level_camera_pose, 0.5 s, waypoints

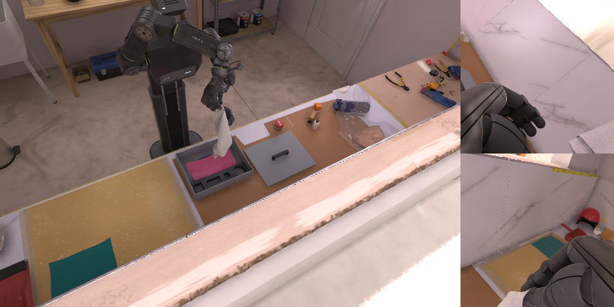R 13 796 765, 26 90 -34, -64 -10 -76, 0, tips 13 37 105, 20 43 106, 4 40 106, -11 38 102, -23 40 92. L 43 1019 883, -6 -8 -100, -100 0 6, 34, tips 12 -16 105, 18 -62 105, 3 -62 106, -10 -63 102, -23 -65 92. Base. Camera 1248, 6 83 56, 100 -7 0
R503699441526590466436490424000t500500500i500500500m500500500r500500500l500500500 L511755471494492400400500506034t500500500i500500500m500500500r500500500l500500500 B500500500

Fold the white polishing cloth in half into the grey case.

R504699441526586457425491435000t501514495i498491497m500496497 L499754471519495402402499481034t500501500l500501500
